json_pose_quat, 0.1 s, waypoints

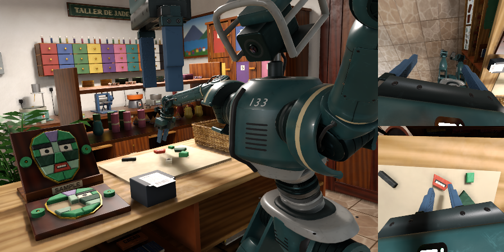R 126 -803 85, 18 -26 -95, -82 -57 0, 33. L 408 253 423, 0 0 -100, 0 -100 0, 110. Base. Camera 522 657 438, -35 -92 -19, -93 36 -5
{"right": {"position": [0.126, -0.803, 0.085], "rotation": [0.075, 0.873, -0.460, 0.143], "gripper": 0.033}, "left": {"position": [0.408, 0.253, 0.423], "rotation": [0.000, 1.000, 0.001, 0.000], "gripper": 0.110}, "base": [0.000, 0.000, 0.000]}

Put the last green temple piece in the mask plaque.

{"right": {"position": [0.079, -0.848, 0.071], "rotation": [0.089, 0.841, -0.513, 0.146]}, "left": {"position": [0.408, 0.252, 0.423]}, "base": [0.000, -0.001, 0.000]}
